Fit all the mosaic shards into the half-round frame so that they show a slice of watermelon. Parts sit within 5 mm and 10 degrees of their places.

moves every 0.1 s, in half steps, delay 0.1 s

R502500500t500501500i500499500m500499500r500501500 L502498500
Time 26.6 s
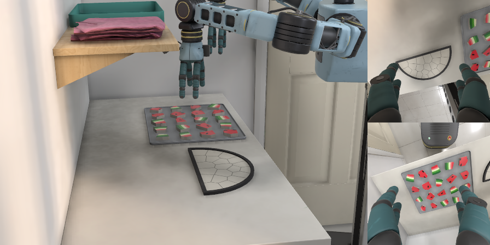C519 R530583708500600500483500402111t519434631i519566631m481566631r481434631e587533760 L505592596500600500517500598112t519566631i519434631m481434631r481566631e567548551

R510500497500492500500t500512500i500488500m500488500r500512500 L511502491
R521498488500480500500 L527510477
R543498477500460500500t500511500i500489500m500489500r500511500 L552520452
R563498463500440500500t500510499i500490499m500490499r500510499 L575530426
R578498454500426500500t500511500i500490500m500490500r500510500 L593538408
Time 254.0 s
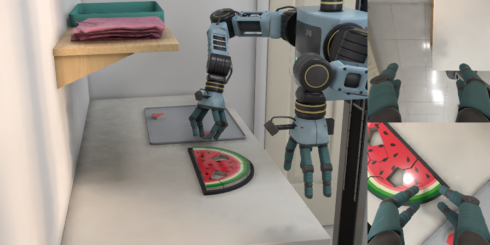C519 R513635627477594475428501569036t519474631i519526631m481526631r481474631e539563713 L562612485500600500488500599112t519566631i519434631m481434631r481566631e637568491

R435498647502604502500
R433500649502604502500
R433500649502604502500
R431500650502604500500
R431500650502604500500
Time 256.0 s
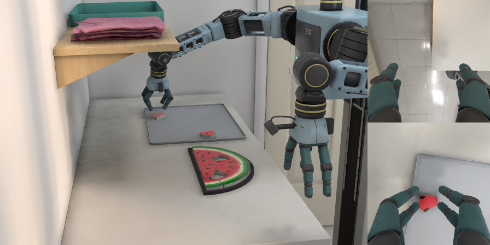C519 R472639714490594533596500528036t519474631i519526631m481526631r481473631e546564720 L562612485500600500488500599112t519566631i519434631m481434631r481566631e637568491

hold
R502500500
hold
hold
hold
R502500498
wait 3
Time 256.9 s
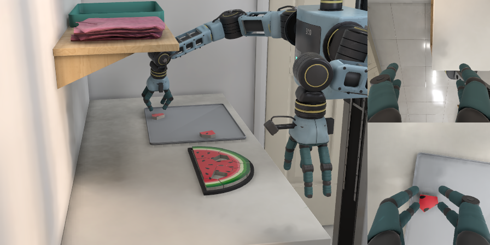C519 R472639714490594533596500528036t519474631i519526631m481526631r481473631e546564720 L562612485500600500488500599112t519566631i519434631m481434631r481566631e637568491

hold
R502506500
R500514500
R500520500
R500518500
R502512500
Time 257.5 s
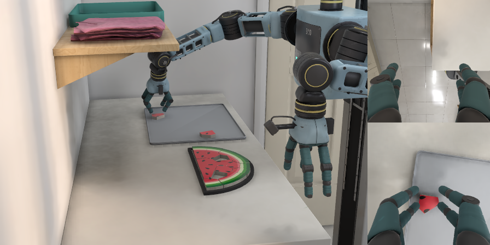C519 R472641714491594533596500528036t519474631i519526631m481526631r481473631e546565719 L562612485500600500488500599112t519566631i519434631m481434631r481566631e637568491

R502506500
hold
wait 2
R502500502m500491501r500509501
Rm500491502
Rm500491501r500510501
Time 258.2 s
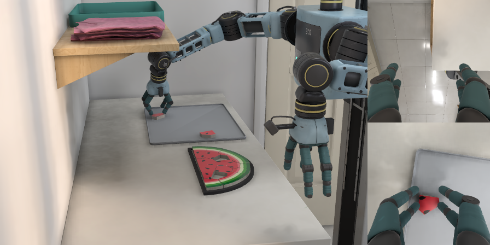C519 R472643714490594533596500528036t519474631i519526631m481525631r481475631e545566719 L562612485500600500488500599112t519566631i519434631m481434631r481566631e637568491

Rm500490500r500511500
Rm500488499r500511500
Rm500487499r500513499
Rm500487498r500513498
hold
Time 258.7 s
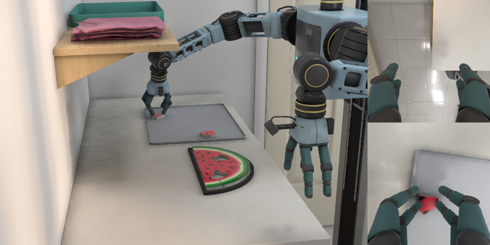C519 R472642714490594533596500528036t519474631i519526631m481521635r481478635e545566719 L562612485500600500488500599112t519566631i519434631m481434631r481566631e637568491

hold
R500484502
R504466497500498500500
R512454479500484500500e515476515
R524456455500466500500
R542468421500440500500
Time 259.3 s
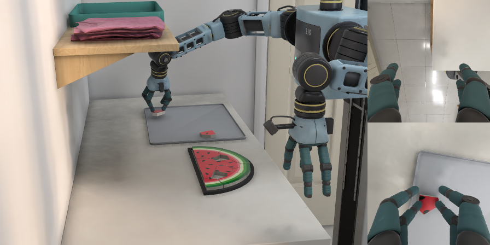C519 R473636711488594532594500535036t519474631i519526631m481521635r481478635e548563721 L562612486500600500488500599112t519566631i519434631m481434631r481566631e637567491

R556480391500416500500
R565490373500400500500
R570496366500394500500
R571498364498392498500
R569500362498390498500
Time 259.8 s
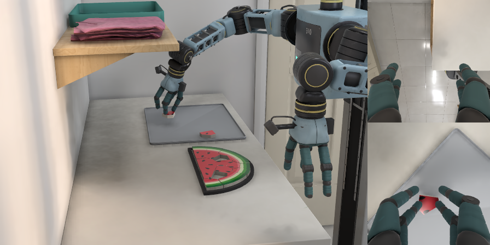C519 R483634688471594520558500582036t519474631i519526631m481521635r481478635e553562726 L562612485500600500488500599112t519566631i519434631m481434631r481566631e637567491

R569500362498390498500e498496498
R567502363500390498500
R567500365500392498500
R567500365498392498500
R567500365498390498500
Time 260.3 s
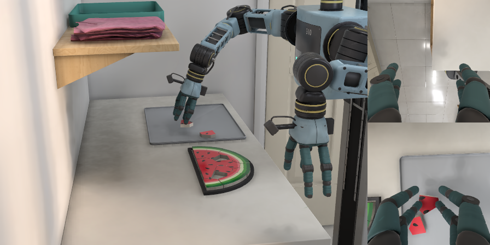C519 R498634656467594493476499597036t519474631i519526631m481521635r481478635e552562725 L562612485500600500488500599112t519566631i519434631m481434631r481566631e637568491

R565500363498390498500
R565500363498390498500e441496446
R563500362498390498500e434496435
R563500362498390500500e430494422
R562498360498390500500
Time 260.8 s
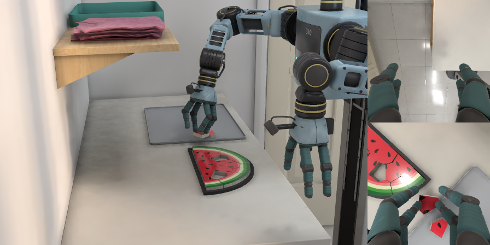C519 R510634630480594473418499558036t519474631i519526631m481521635r481478635e543561717 L562612485500600500488500599112t519566631i519434631m481434631r481566631e637568491

R562498360498390498500
R561498362498394498500
R554502380498406498500
R544506402496424499500
R532510433496446499500
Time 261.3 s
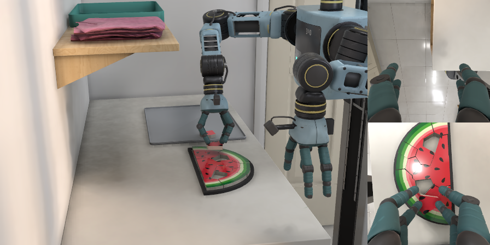C519 R524635601506594467402500482036t519474631i519526631m481521635r481478635e528563692 L562612485500600500488500599112t519566631i519434631m481434631r481566631e637568491

R520512457498466500500
R512514479
R504514491
R502510498498498500500
R502506500
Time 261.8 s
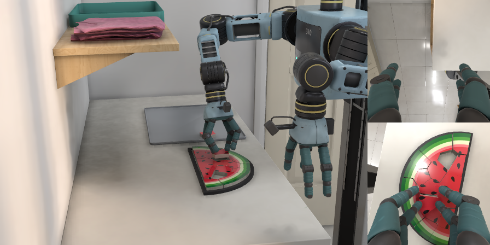C519 R526637595511594468405500468036t519474631i519526631m481521635r481478635e526565686 L562612485500600500488500599112t519566631i519434631m481434631r481566631e637568491

R502502502
hold
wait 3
R501498504
hold
hold
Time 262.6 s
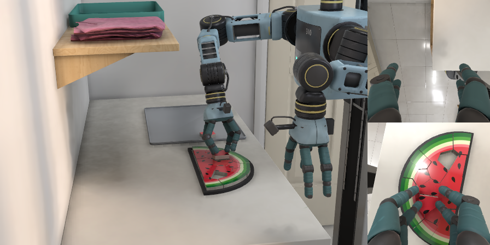C519 R526638595511594468405500468036t519474631i519526631m481521635r481478635e526565686 L562612485500600500488500599112t519566631i519434631m481434631r481566631e637568491

hold
R503502504
R503504504
hold
hold
hold
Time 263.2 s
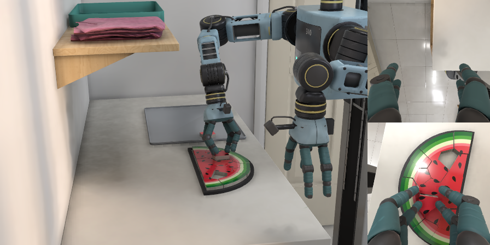C519 R526638595511594468405500468036t519474631i519526631m481521635r481478635e526566687 L562612485500600500488500599112t519566631i519434631m481434631r481566631e637568491

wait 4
R500500502
R500502502
hold
R502504502
R502504502
R502506502
hold
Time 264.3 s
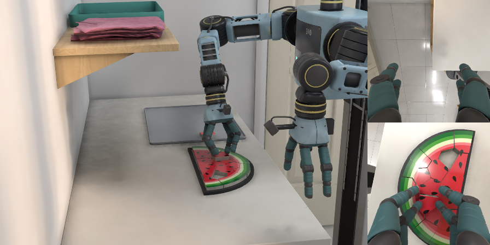C519 R526639595511594468405500468036t519474631i519526631m481521635r481478635e526566686 L562612485500600500488500599112t519566631i519434631m481434631r481566631e637568491

R500506502
R500506502
R500508502
R503506504
R503504504
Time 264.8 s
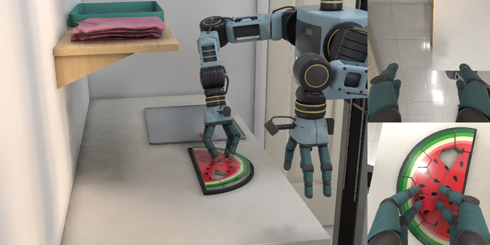C519 R526641595511594468405500468036t519474631i519526631m481521635r481478635e526567686 L562612485500600500488500599112t519566631i519434631m481434631r481566631e637568491

hold
hold
R502500502
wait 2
Rm500494499r500506499
Rm500501500r500501500
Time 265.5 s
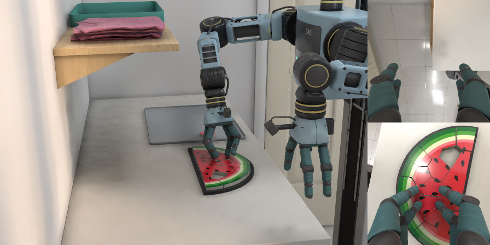C519 R526641595511594468405500468036t519474631i519526631m481521635r481478635e526567686 L562612485500600500488500599112t519566631i519434631m481434631r481566631e637568491

Rt500498500i500502500m500502500r500498500
Rt500495500i500505500m500505499r500495499
Rt500496500i500504500m500507498r500493498
Rt500501500i500499500r500493498
Rt500503500i500496500m500508498r500492498
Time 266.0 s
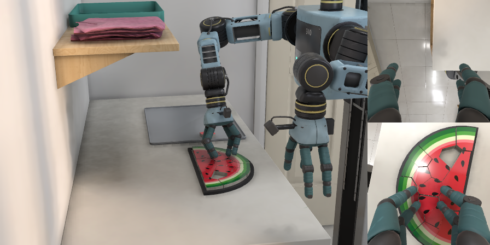C519 R526641595511594468405500468043t519471631i519530631m481527634r481473634e526567686 L562612485500600500488500599112t519566631i519434631m481434631r481566631e637568491

Ri500496500m500503498r500497498
Ri500498500m500499498r500501498
Rt500501500r500504499
R500490502t500503499i500497499m500493498r500506498
R500474502t500506498i500491498m500489497r500511497
R502464510500510500500t500501500i500499500m500498500r500502500
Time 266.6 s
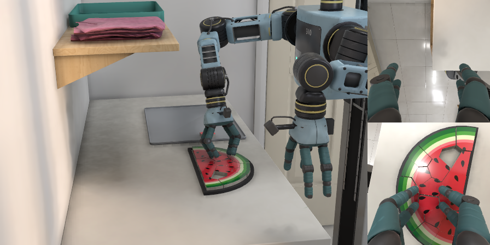C519 R526641595511594468405500468034t519475631i519525631m481526631r481474631e526567686 L562612485500600500488500599112t519566631i519434631m481434631r481566631e637568491

R501466524500530500500t500498501i500502501e505470527
R499476545500560500500t500497501e513474548
R495486568500592500500
R494494585500616500500m500501500r500499500
R494496593500628500500
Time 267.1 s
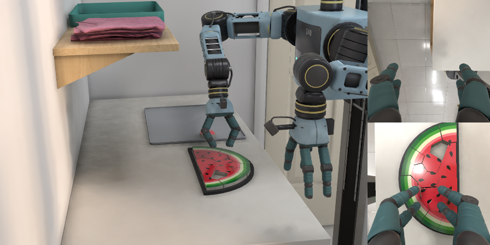C519 R526636601501594466400500496034t519474631i519525631m481525631r481475631e528562694 L562612485500600500488500599112t519566631i519434631m481434631r481566631e637568491

R494498593500634500500
R492500593500636500500
R491500591500636500500
R489500592500636502500
R489500592500636502500e511516512
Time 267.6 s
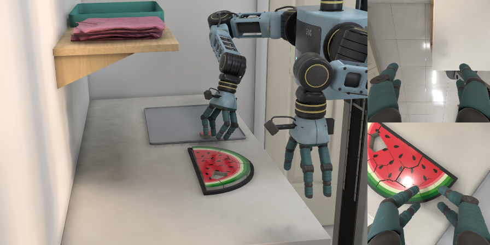C519 R523635621474594479438501579035t519474631i519526631m481526631r481474631e535565707 L562612485500600500488500599112t519566631i519434631m481434631r481566631e637568491

R487500592502636502500e505510507
R487500592502636500500
R485500592502636500500
R483500593502636500500
R483500593502636500500
